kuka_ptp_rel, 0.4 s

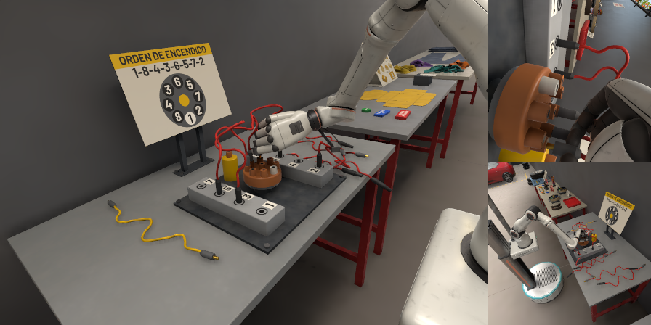R joints 39 48 95 -70 -83 -6, 723 -214 957, 89 4 -45, 0 100 8, 1, tips 24 50 154, 26 80 156, 9 64 89, -14 60 79, -31 60 72. Torso joints 588. Base. Camera 158 475 1328, 61 -67 -43, -76 -64 -7

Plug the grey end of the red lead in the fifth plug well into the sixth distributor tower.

PTP_REL {A1 -0.03, A2 1.11, A3 -0.42, A4 0.24, A5 0.08, A6 -0.76}
GRIP(0.0)
